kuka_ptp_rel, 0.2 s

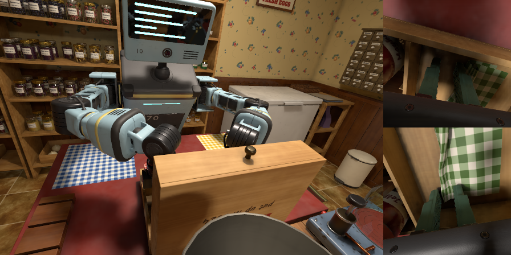R joints 130 15 -91 66 -80 96 -39, 606 -90 33, -9 0 -100, 100 0 -9, 20. L joints 128 20 -89 69 -82 97 -40, 603 126 26, -10 -1 -99, 99 1 -10, 21. Torso joints 310. Base. Camera 978 -168 468, -83 34 -45, 32 94 11

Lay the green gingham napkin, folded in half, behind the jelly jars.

R: PTP_REL {A1 0.04, A2 -0.09, A3 0.01, A4 -0.19, A5 0.01, A6 0.05, A7 -0.08}
R: GRIP(20.1)
L: PTP_REL {A1 0.08, A2 -0.01, A3 0.04, A4 -0.03, A5 0.05, A6 0.10, A7 -0.01}
